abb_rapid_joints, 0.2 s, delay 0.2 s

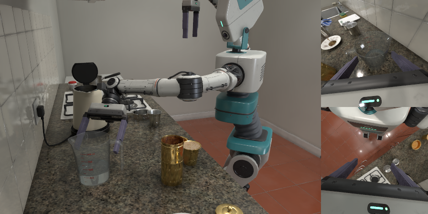R joints 160 -10 -112 47 -17 115 -120, 300 55 431, 0 0 -100, 0 100 0, 128. L joints 120 81 -126 84 -135 100 105, 353 756 97, -22 76 -61, 96 28 0, 128. Torso joints 349. Camera -182 1325 492, 43 -84 -32, -89 -46 0
T_ROB_R: MoveAbsJ [159.6,-9.9,-112.4,46.9,-16.8,115.2,-120.2], vmax, fine, tool0;
T_ROB_R: g_MoveTo 128.0;
T_ROB_L: MoveAbsJ [119.7,81.2,-126.0,83.8,-135.0,99.7,105.2], vmax, fine, tool0;
T_ROB_L: g_MoveTo 128.0;
Set_torso [349.1];

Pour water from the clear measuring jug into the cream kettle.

T_ROB_L: MoveAbsJ [114.3,82.0,-127.7,78.1,-137.2,90.8,106.0], vmax, fine, tool0;
